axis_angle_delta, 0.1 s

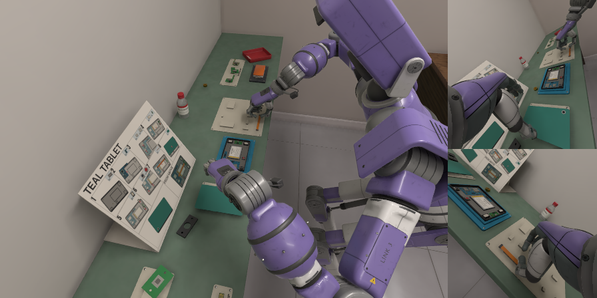R 446 -229 29, 5 2 -100, 97 25 6, 4, tips 18 33 107, 19 61 108, 6 43 74, -10 40 66. L 494 199 123, 16 -19 -97, -62 74 -25, 83, tips 15 3 124, 21 -96 125, 4 -96 125, -12 -96 122. Base. Camera 385 618 714, 17 -67 -72, -97 -22 -2

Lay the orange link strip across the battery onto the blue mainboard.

right position: -0.3 -3.3 -0.5; rotation: -0.04 0.02 -1.00 11.5; gripper: 0.4; thumb: 0.0 0.0 0.0; index: 0.0 -0.1 0.0; middle: 0.0 0.0 0.0; ring: 0.0 0.0 0.0
left position: 0.0 0.0 0.0; rotation: 0.96 0.19 0.21 0.1; gripper: 8.4; thumb: -0.1 0.1 0.0; index: -0.1 0.0 0.0; middle: 0.0 0.0 0.0; ring: 0.0 0.0 0.0
